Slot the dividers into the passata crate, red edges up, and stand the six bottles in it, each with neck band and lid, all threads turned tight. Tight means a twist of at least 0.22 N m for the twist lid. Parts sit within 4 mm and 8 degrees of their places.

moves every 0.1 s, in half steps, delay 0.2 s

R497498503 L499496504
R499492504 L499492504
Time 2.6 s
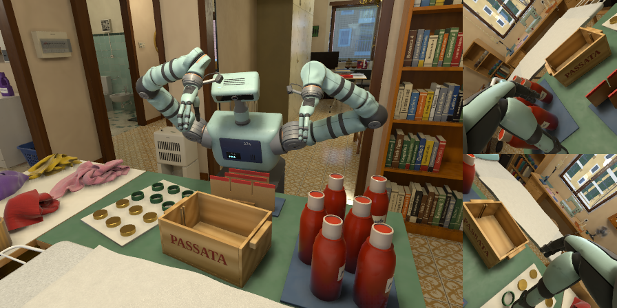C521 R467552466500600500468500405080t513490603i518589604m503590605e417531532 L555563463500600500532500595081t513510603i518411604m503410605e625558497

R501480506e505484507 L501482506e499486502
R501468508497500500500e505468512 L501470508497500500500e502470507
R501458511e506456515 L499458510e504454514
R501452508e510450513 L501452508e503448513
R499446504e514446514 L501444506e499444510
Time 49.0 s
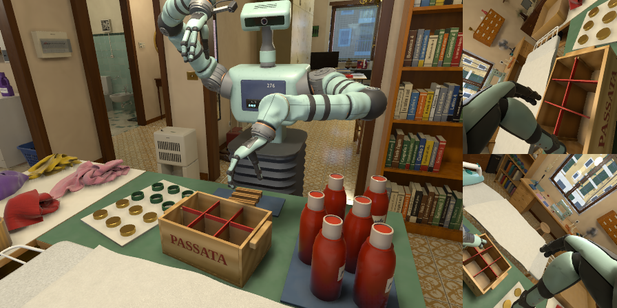C521 R477502448500600500461501408080t513490603i518589604m503590605e446475531 L508577414504599487582504557077t512505605i518416606m504416606e598536450

L574474483516424521500
L569476482513426529500
L565478481509430533500
L559480482505436541500
L551482480500444547500
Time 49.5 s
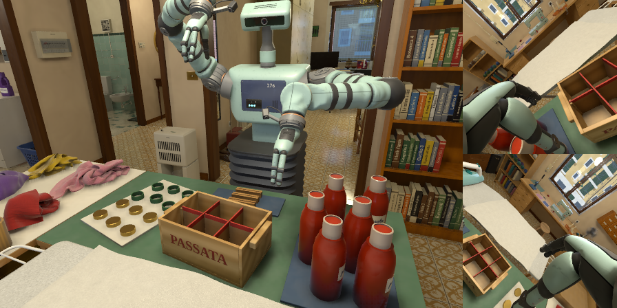C521 R477502448500600500461501408080t513490603i518589604m503590605e446475531 L528571409488599501523502597077t512505605i518416606m504416606e611530453

L541486479493452552500
L535488480487458557500
L529490480481460557500
L525492482478462555500
L521494484476466550500
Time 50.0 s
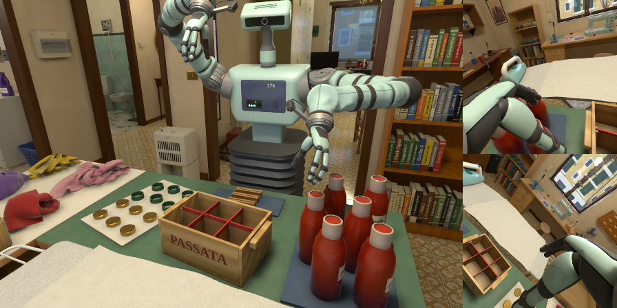C521 R478502448500600500461501408080t513490603i518589604m503590605e446475531 L541567402447583483471501596077t512505605i518416606m504416606e627532460

L517494486476470545500e510576516
L512496489480476533500e497586513
L511498493485482521500e494568510
L504498498491490511500e493540505
hold
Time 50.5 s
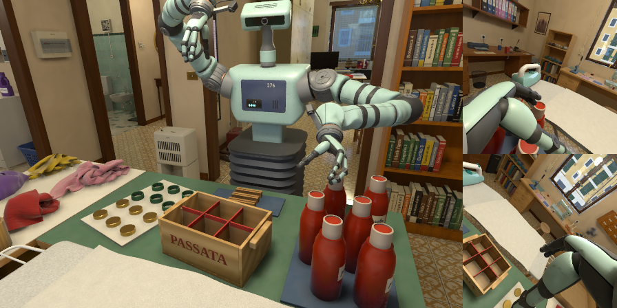C521 R478502448500600500461501408080t513490603i518589604m503590605e446474531 L546564396427548450443500582077t512505605i518416606m504416606e632547465

L497496503
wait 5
L497496503
hold
hold
hold
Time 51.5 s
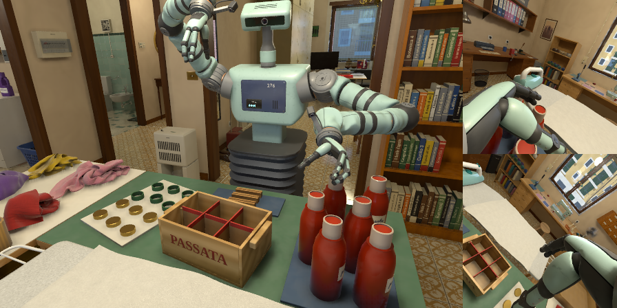C521 R478502448500600500461501408080t513490603i518589604m503590605e446475531 L546564395428542446440500580077t512505605i518416606m504416606e632552466

R488514508500504500500t500505501i500495501m500494500 L499506517500512500500e511508512
R474534515500510500500t500511501i500489501m500489500 L502518533500524500500e529514527
R461554525500516500500t500511501i500488501m500488500 L519524549500532500500e551516548
R450572529500520500500t500512500i500489500m500488500 L541528560500534500500e567514569
R441586534500524500500t500510501i500495501m500497500 L574520561499522502500e576508587
R436594536500526500500t500501500i500500499m500499500 L601512553499508502500e577504601
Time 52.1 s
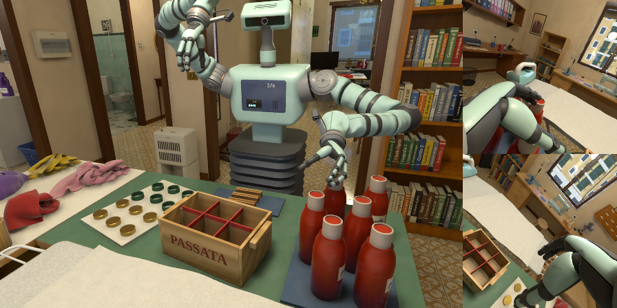C521 R473510451500600500454501411068t513499605i518579606m503580605e441477533 L548568402420543458453500588077t512505605i518416606m504416606e639554472

R435598537500526500500t500503500i500500499m500499500 L619506545498496499500e572492607
R435596534500526500500t501517498i500489499m500493499 L627500538498488499500e561488611
R435596534500526500500t500499500i500498500m500498500 L628500534500484500500e550488612
R434596536500526500500t500497500m500499500 L626504533500484500500e538484607
R434598536502526501500 L609518528500484500500e525494591
